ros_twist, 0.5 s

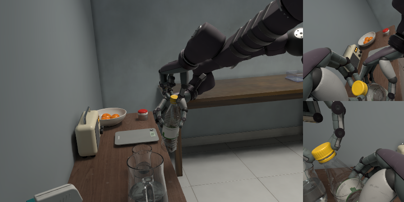R 627 -1 1021, -29 69 -66, 83 53 18, 49, tips 16 9 140, 20 73 141, 3 74 141, -12 72 136, -28 68 120. L 601 12 1123, 23 -8 -97, -95 21 -24, 22, tips 15 -22 140, 24 -61 140, 5 -58 139, -9 -36 57, -23 -36 51. Camera 115 724 1358, 61 -74 -27, -78 -62 -6

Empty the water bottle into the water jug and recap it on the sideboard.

right_twist: {linear: {x: 0.000, y: 0.004, z: 0.000}, angular: {x: -0.10, y: 0.05, z: 0.45}}
right_gripper: {position: 0.034}
right_thumb: {thumb_x: 0.000, thumb_y: 0.000, thumb_z: 0.000}
right_index: {index_x: 0.000, index_y: 0.000, index_z: 0.000}
right_middle: {middle_x: 0.000, middle_y: 0.000, middle_z: 0.000}
right_ring: {ring_x: 0.000, ring_y: 0.000, ring_z: 0.000}
right_little: {little_x: 0.000, little_y: 0.000, little_z: 0.000}
left_twist: {linear: {x: 0.000, y: 0.002, z: -0.001}, angular: {x: 0.15, y: -0.06, z: -0.67}}
left_gripper: {position: 0.007}
left_thumb: {thumb_x: 0.000, thumb_y: 0.000, thumb_z: 0.000}
left_index: {index_x: 0.000, index_y: 0.000, index_z: 0.000}
left_middle: {middle_x: 0.000, middle_y: 0.000, middle_z: 0.000}
left_ring: {ring_x: 0.000, ring_y: 0.000, ring_z: 0.000}
left_little: {little_x: 0.000, little_y: 0.000, little_z: 0.000}
